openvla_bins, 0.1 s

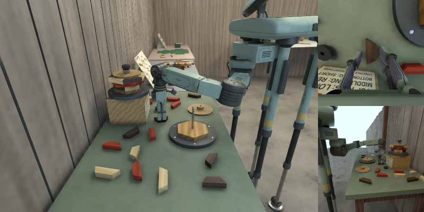R 12 47 1072, 4 91 42, 10 41 -90, 47. Base. Camera 531, -4 -91 -42

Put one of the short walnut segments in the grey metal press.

128 131 130 128 128 128 99 128 128 128
